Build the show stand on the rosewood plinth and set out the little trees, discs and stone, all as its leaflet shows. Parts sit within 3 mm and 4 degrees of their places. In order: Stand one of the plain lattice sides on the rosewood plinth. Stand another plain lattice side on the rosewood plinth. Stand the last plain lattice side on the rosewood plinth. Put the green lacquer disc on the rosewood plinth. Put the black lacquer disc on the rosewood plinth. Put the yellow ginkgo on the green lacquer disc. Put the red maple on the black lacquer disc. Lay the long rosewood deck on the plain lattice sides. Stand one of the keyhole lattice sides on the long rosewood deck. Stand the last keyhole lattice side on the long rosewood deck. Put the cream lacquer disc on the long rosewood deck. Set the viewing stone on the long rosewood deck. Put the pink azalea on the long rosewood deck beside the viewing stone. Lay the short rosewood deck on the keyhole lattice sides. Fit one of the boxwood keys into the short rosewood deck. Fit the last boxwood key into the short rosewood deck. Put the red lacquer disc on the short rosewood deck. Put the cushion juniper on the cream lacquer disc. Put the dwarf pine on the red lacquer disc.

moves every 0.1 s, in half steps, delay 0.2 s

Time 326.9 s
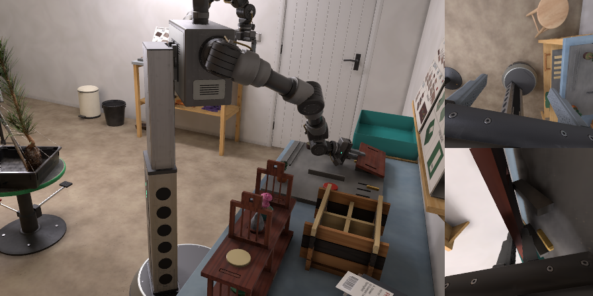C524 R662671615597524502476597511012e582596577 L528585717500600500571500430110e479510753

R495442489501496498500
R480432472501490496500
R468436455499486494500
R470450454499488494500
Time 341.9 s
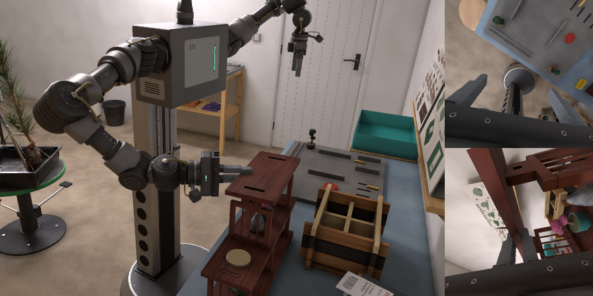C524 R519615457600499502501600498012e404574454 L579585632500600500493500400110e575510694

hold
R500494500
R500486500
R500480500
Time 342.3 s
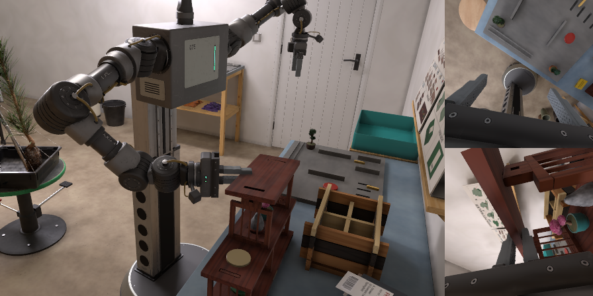C524 R519615457600499502501600498012e404574454 L579585632500600500493500400110e575510694

R498482500
hold
R500492500
hold
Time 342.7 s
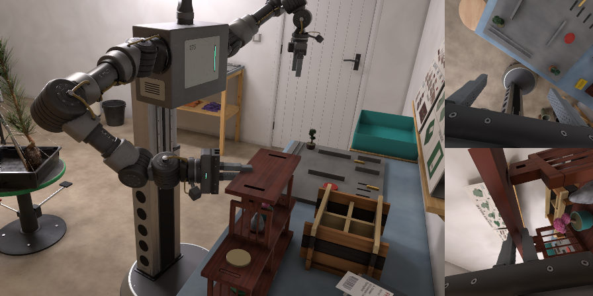C524 R519613457600499502501600500012e403572455 L579585632500600500493500400110e575510694

hold
hold
R500502498
R501504496
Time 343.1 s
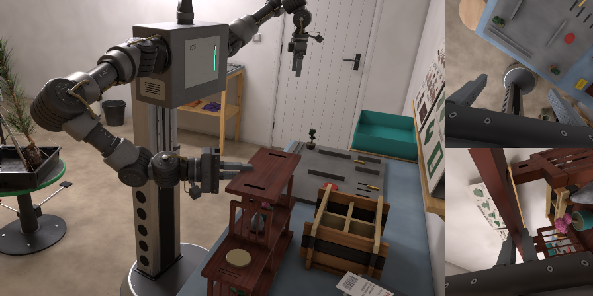C524 R519613457600499502501600500012e403572455 L579585632500600500493500400110e575510694

R501506496
R502506500500500500500
R500506502
R500506502
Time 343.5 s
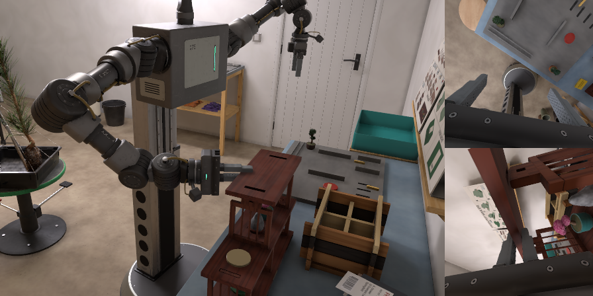C524 R520614456600500502500600500012e404573454 L579585632500600500493500400110e575510694

R498508500
R498510500
R500512500
hold
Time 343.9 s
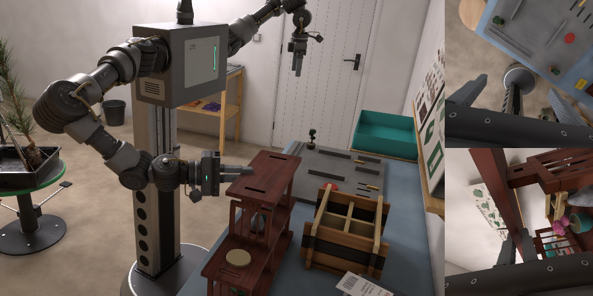C524 R520615457600498502502600499012e404573454 L579585632500600500493500400110e575510694

hold
hold
R500506500
R498498500
R498490500
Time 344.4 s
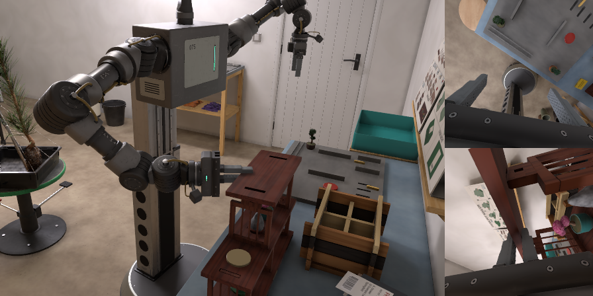C524 R520615457600498502502600499012e404574454 L579585632500600500493500400110e575510694

R498486500
R500484500
hold
hold
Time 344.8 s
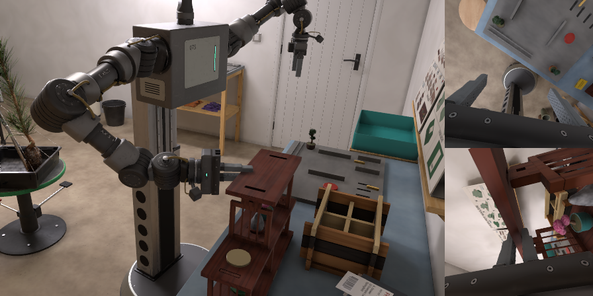C524 R520613457600500502500600500012e403572455 L579585632500600500493500400110e575510694

hold
hold
hold
R495502503
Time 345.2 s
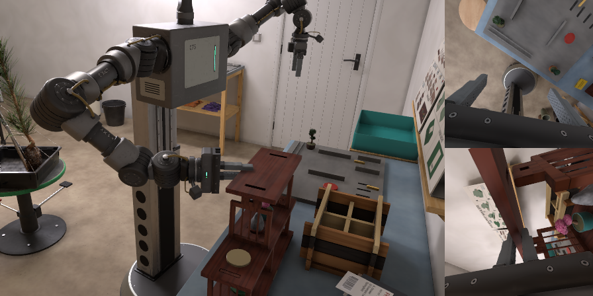C524 R520613456600500502500600500012e403572455 L579585632500600500493500400110e575510694

R491506504
R493508504
R496506501
R500506502500500498500
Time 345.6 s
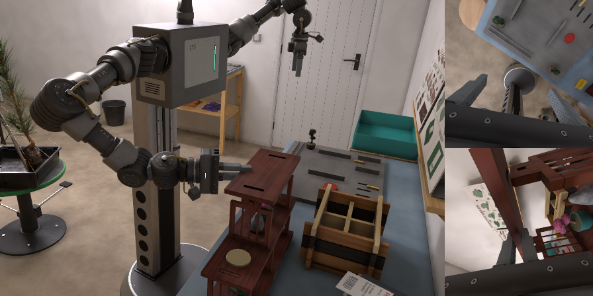C524 R518614457600500502500600500012e402572455 L579585632500600500493500400110e575510694

R500506502
R500508502
R500510500
R500512500
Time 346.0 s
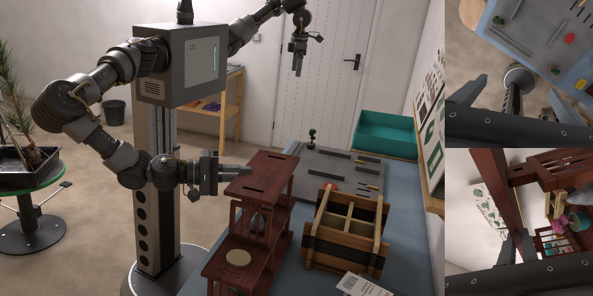C524 R519615457600498502502600499012e403573455 L579585632500600500493500400110e575510694

R500514498
hold
hold
hold
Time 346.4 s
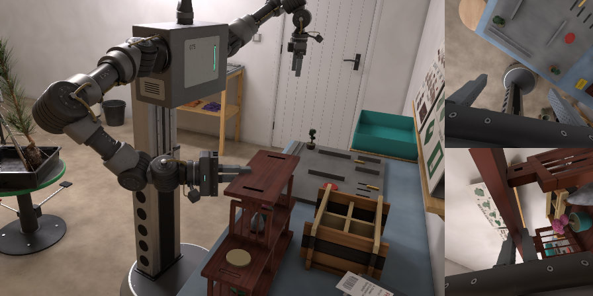C524 R519615457600497502503600499012e404574455 L579585632500600500493500400110e575510694

R500504500
R500498500
R500490498
R498486499
R500484500
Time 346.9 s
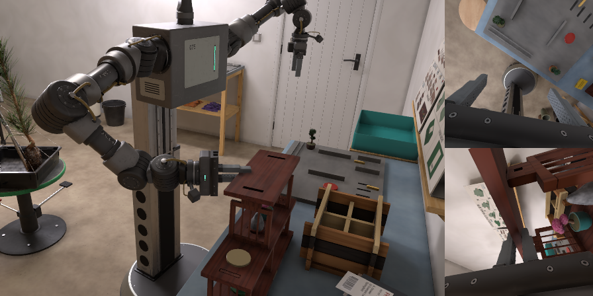C524 R519615457600499502501600500012e402573455 L579585632500600500493500400110e575510694

hold
hold
hold
hold
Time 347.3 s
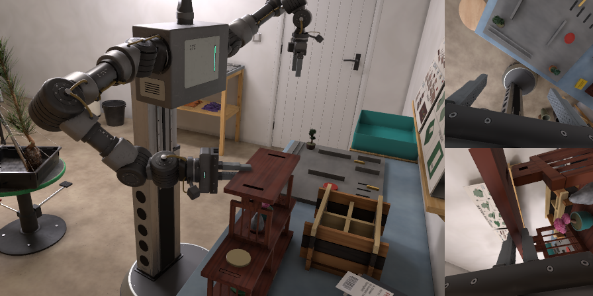C524 R519613457600500502500600499012e402572455 L579585632500600500493500400110e575510694

hold
R499502496
R499504494
R499506494e509496496
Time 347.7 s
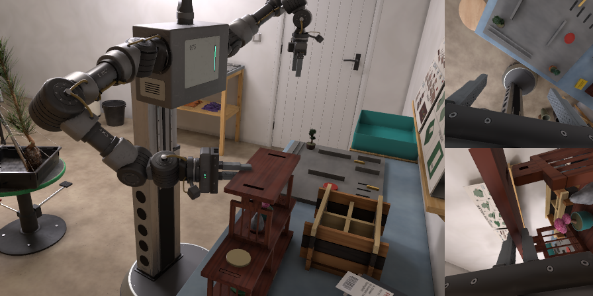C524 R519613457600500502500600499012e402572455 L579585632500600500493500400110e575510694

R500506498e509496496
R502506500e508504498
R500508500e504506499
R498508500
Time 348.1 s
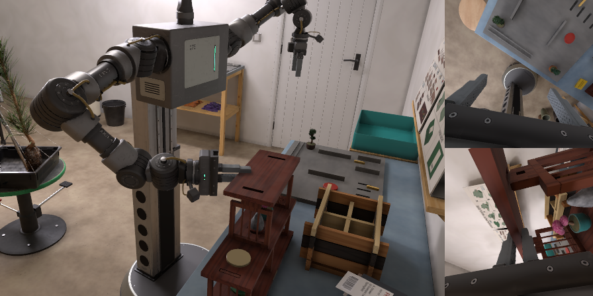C524 R518614456600500502500600499012e403572454 L579585632500600500493500400110e575510694

R498510500
R500512500
R500514500
hold
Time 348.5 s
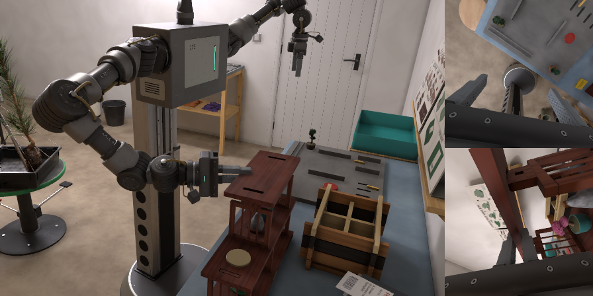C524 R519615456600498502502600499012e404573454 L579585632500600500493500400110e575510694

hold
hold
R498506500
R498498500
R498490499
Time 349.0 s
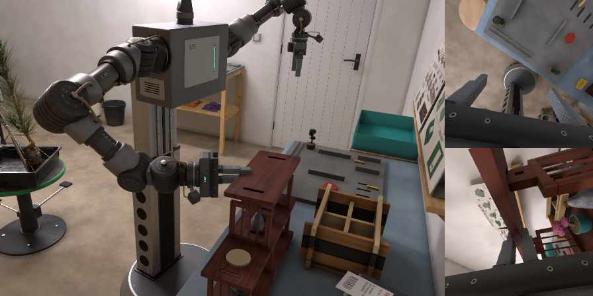C524 R519615456600497502503600499012e404573454 L579585632500600500493500400110e575510694

R498486499
R498486500
hold
hold
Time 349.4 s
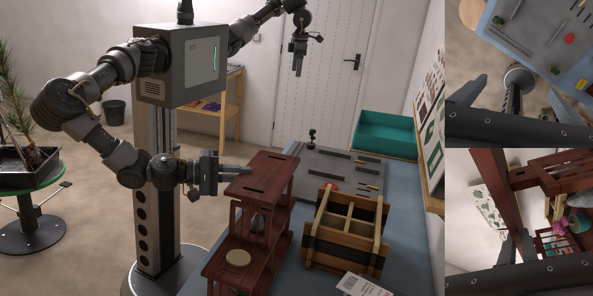C524 R518613456600500502500600499012e402571455 L579585632500600500493500400110e575510694

R502496501
hold
R503498503
R505500511
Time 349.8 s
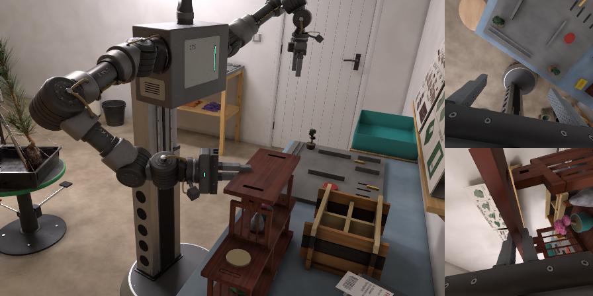C524 R519613456600500502500600499012e402571455 L579585632500600500493500400110e575510694

R505502513
R504506509
R503508503
R500508500
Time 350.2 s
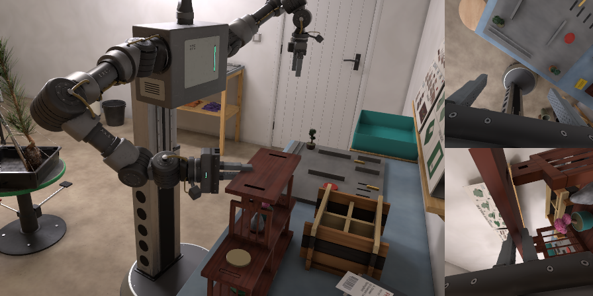C524 R520613458600500502500600499012e403572454 L579585632500600500493500400110e575510694

R500508500
R498508500
R500510502
R500512500
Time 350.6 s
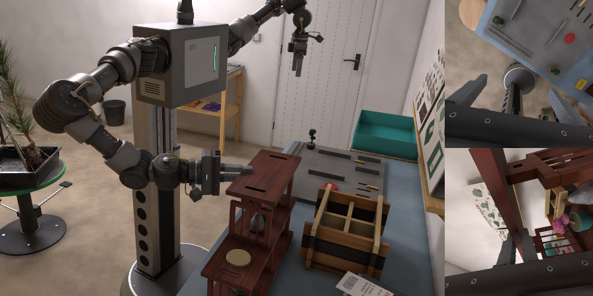C524 R520615458600498502502600499012e405573454 L579585632500600500493500400110e575510694

hold
hold
hold
R498504500
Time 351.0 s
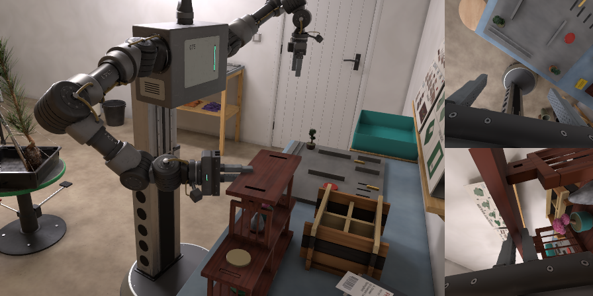C524 R520615458600497502503600499012e405574454 L579585632500600500493500400110e575510694

R498496500
R500490498
R500484500
hold
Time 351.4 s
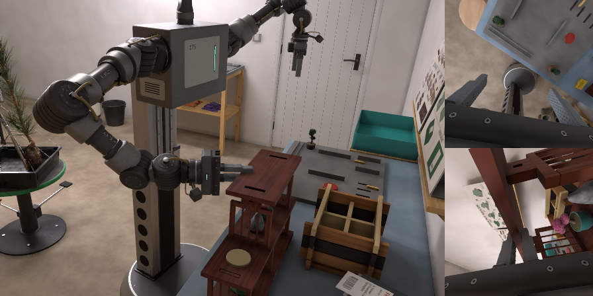C524 R520614458600500502500600500012e404573454 L579585632500600500493500400110e575510694

R499490502
hold
hold
hold
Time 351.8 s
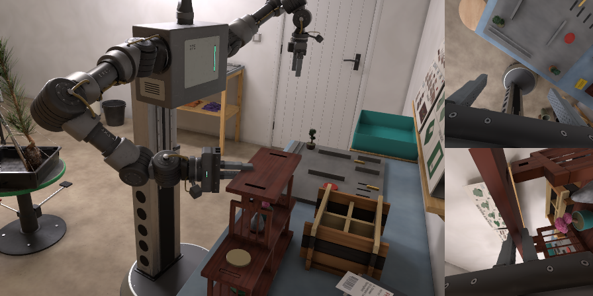C524 R520613458600500502500600499012e403572454 L579585632500600500493500400110e575510694

R497502497500498498500
R494506493
R494508493
R500508498
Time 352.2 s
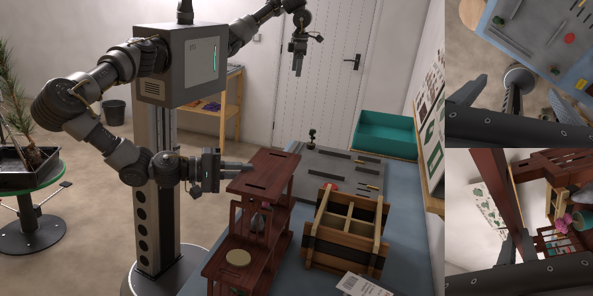C524 R519613457600500503500600499012e403572454 L579585632500600500493500400110e575510694

R500506500
R500506500
R500506500502498500500
R500510500
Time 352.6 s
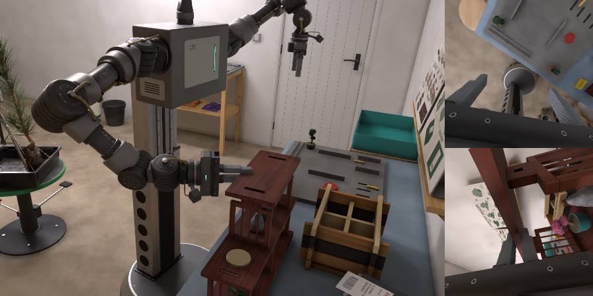C524 R519615457600499503501600499012e404573454 L579585632500600500493500400110e575510694

R500510500
R500510500
hold
hold
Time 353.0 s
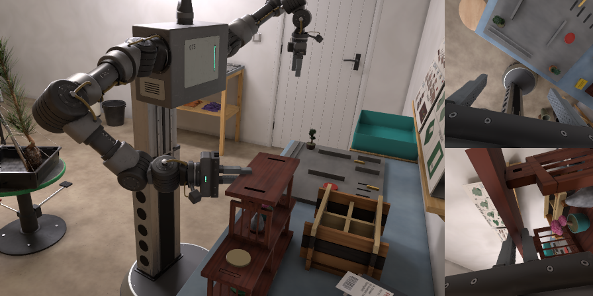C524 R519616457600499503501600498012e404573454 L579585632500600500493500400110e575510694

hold
R500498500
R500490500
R500484500
R500482500
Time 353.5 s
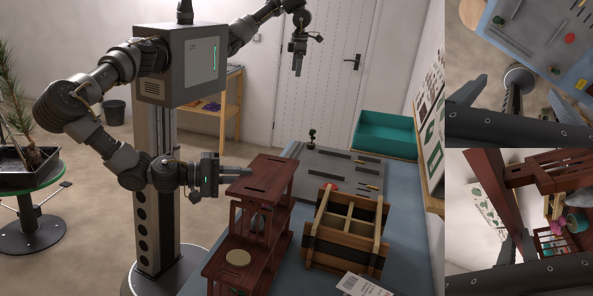C524 R519615457600500503500600499012e403573454 L579585632500600500493500400110e575510694

hold
hold
hold
hold
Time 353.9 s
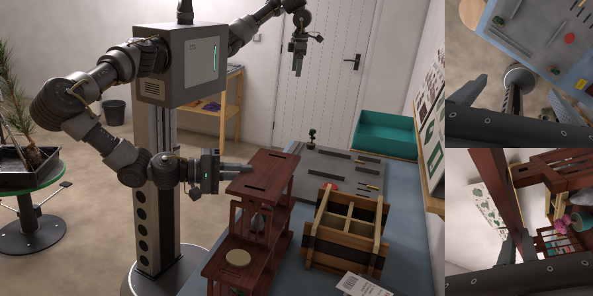C524 R519613456600500503500600500012e402572455 L579585632500600500493500400110e575510694

hold
R499498502500504498500
R499500504500506498500
R499504504
R500506502500502498500
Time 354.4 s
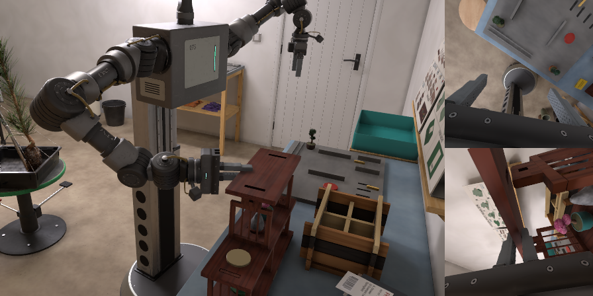C524 R519613457600500502500600500012e402572455 L579585632500600500493500400110e575510694

R500508500
R500508500
R500508500
R500508500498500500500
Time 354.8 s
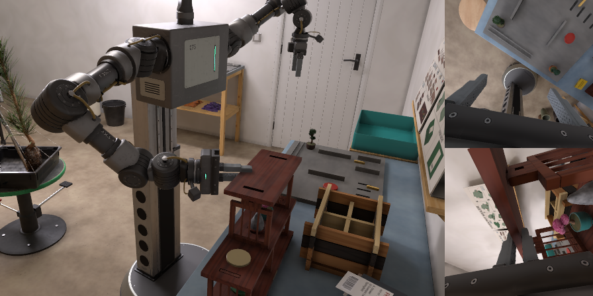C524 R519615457600499500501600500012e403573454 L579585632500600500493500400110e575510694

R500510500
R500510500
hold
hold
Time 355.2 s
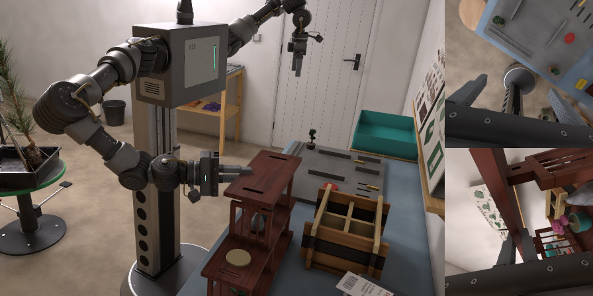C524 R519615457600498500502600501012e404574454 L579585632500600500493500400110e575510694

hold
hold
R500494502
R500486500
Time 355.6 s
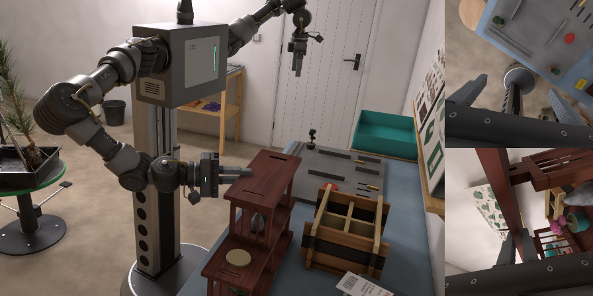C524 R519616457600498500502600501012e404574454 L579585632500600500493500400110e575510694

R500480500
R500480500
R500484500
hold
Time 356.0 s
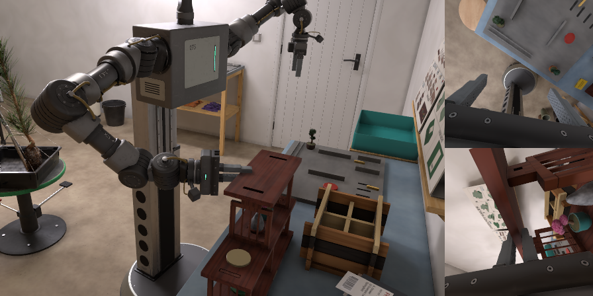C524 R519614457600500500500600499012e402572455 L579585632500600500493500400110e575510694

hold
R500496502
hold
R499498502
R499502504500498498500
R499504504
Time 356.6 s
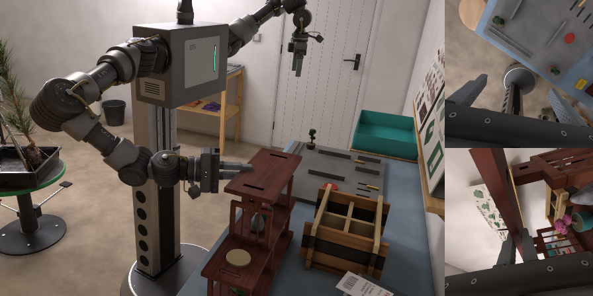C524 R519613457600500500500600499012e402572455 L579585632500600500493500400110e575510694

hold
hold
hold
R500500500
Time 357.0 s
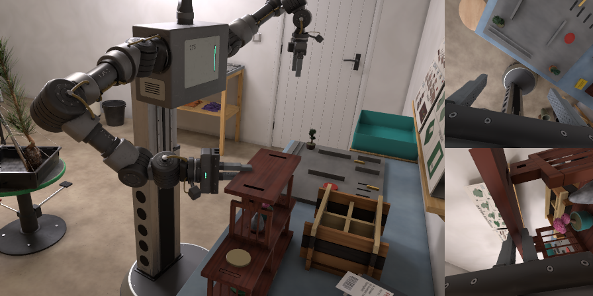C524 R519614457600500501500600499012e403573455 L579585632500600500493500400110e575510694

R500502500
R500506500
R500506500
R498508500e509496496
R498508500500500500500e510500498
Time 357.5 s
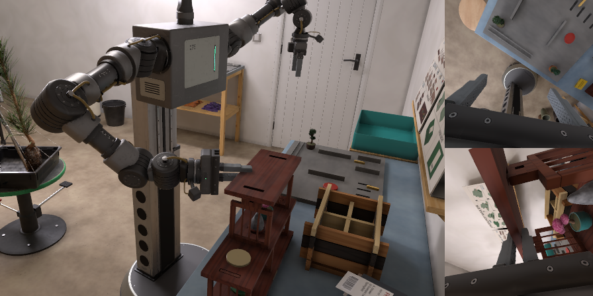C524 R519614457600499501501600499012e403573455 L579585632500600500493500400110e575510694

R500510500
hold
R500506500
hold
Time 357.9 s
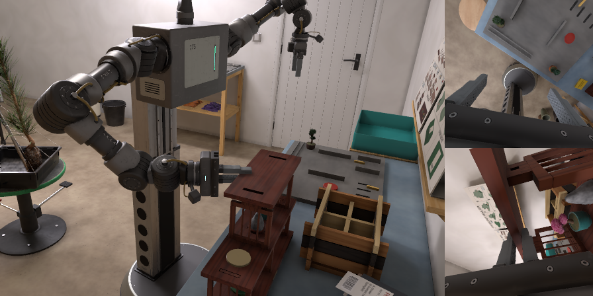C524 R519616457600499501501600501012e405573454 L579585632500600500493500400110e575510694

hold
hold
hold
R500504500
R500512500
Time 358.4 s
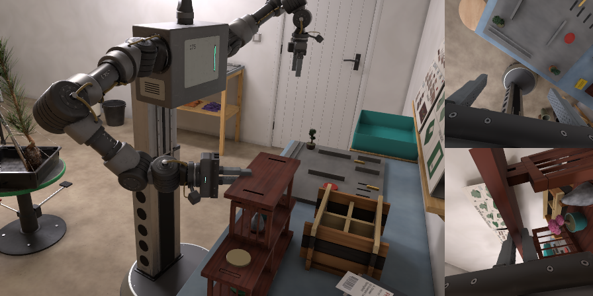C524 R519616457600500501500600500012e405573454 L579585632500600500493500400110e575510694

R500518500
R500520502
R500518502
R500516502
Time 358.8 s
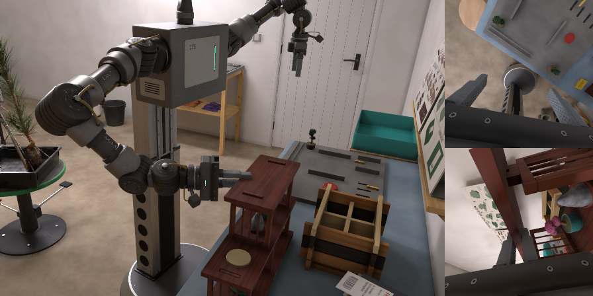C524 R519620457600500501500600500012e406575454 L579585632500600500493500400110e575510694

R500512500
R500508500
hold
hold
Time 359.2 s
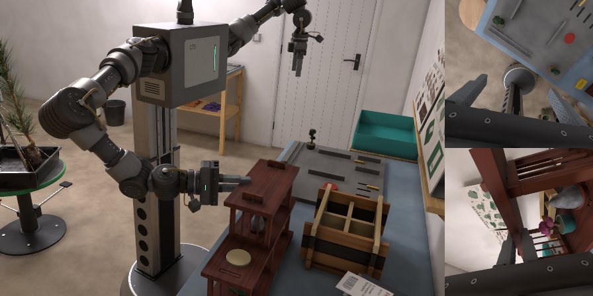C524 R519623457600500501500600500012e408577454 L579585632500600500493500400110e575510694

hold
R500502500500500500514
hold
hold
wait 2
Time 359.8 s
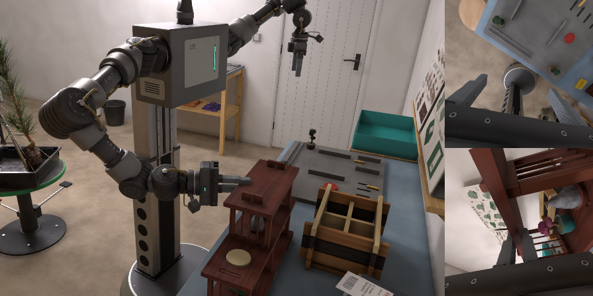C524 R519623457600500501500600500026e408577454 L579585632500600500493500400110e575510694

hold
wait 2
R487498499
R473500499
R452500500
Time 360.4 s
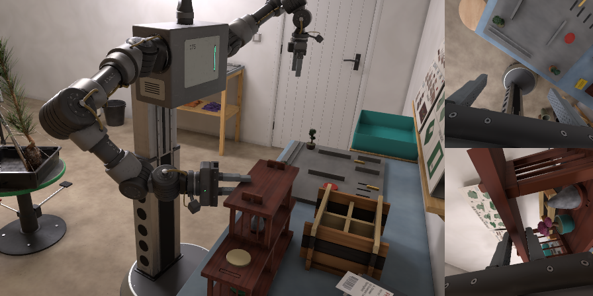C524 R518623457600500501500600500026e407577454 L579585632500600500493500400110e575510694

R442496500
R442478500
R456458499500500502496
R480440495503500512500
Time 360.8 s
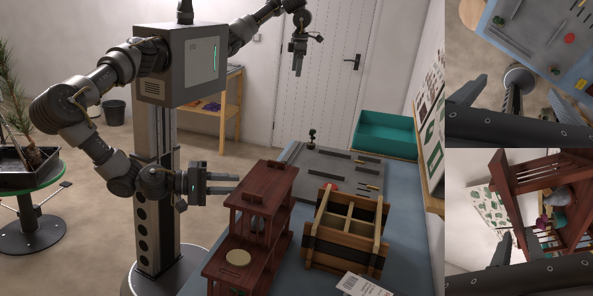C524 R508622457600500501500600500026e399574456 L579585632500600500493500400110e575510694

R502436491504500524500
R512444489505498534500
R511458487504498540500
R508472483504500540500
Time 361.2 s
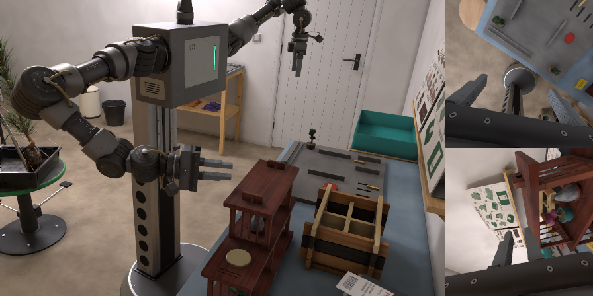C524 R507609455599516502484599502022e387565461 L579585632500600500493500400110e575510694

R508482483505502542500
R508494483505502542500
R510500483505502542500
R508510483505502542500
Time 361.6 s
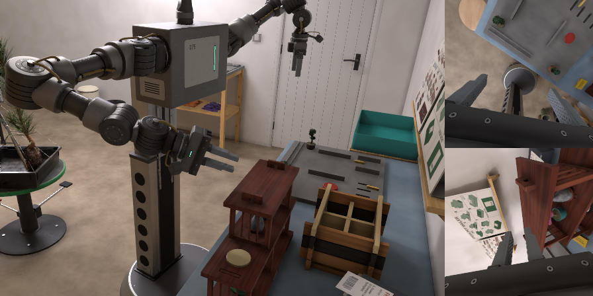C524 R509606452591542501458591506022e385561462 L579585632500600500493500400110e575510694

R509516485504504540500
R506520484505504542500
R506518484505504542500
R506514484505504542500e577472472
